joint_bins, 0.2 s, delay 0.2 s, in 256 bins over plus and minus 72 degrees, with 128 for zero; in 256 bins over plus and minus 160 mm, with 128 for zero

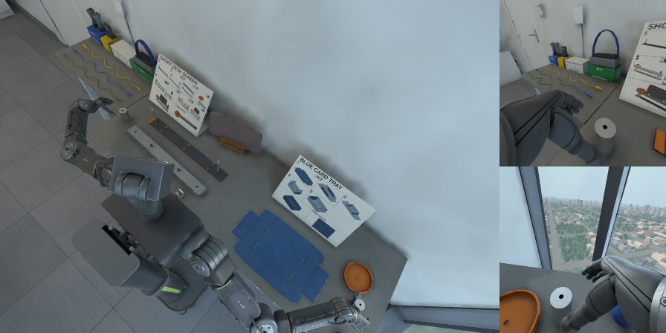R joints -20 57 39 68 29 -49 86, 337 -800 126, 56 -13 -82, -23 -97 0, 75, tips 12 -4 105, 18 83 105, 3 83 105, -10 84 102, -24 84 88. L joints -28 62 45 52 95 -46 4, 324 767 125, 49 -29 -82, -50 -87 1, 75, tips 13 5 105, 18 -83 106, 3 -83 105, -10 -84 102, -24 -84 88. Torso joints 712. Base. Camera -2 -312 1251, 43 22 -87, 62 -77 12

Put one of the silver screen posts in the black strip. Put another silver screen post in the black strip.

128 128 128 128 128 128 128 236 128 128 128 128 128 128 128 128 128 128 128 128 128 128 128 128 128 128 128 128 128 128 238 128 128 128 128 128 128 128 128 128 128 128 128 128 128 128 128 128 128 128
